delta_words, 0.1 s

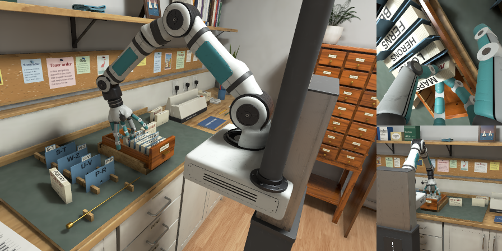R -220 482 955, 33 94 1, -81 28 51, 16, tips 0 -16 146, 90 -29 145, 8 14 145, -8 13 145, -89 -29 145. Base. Camera 1410, 4 39 92, 99 -10 0

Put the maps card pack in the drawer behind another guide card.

R right 0 close 13t500499500i500500500m501500500r499500500l500500500 B500500500
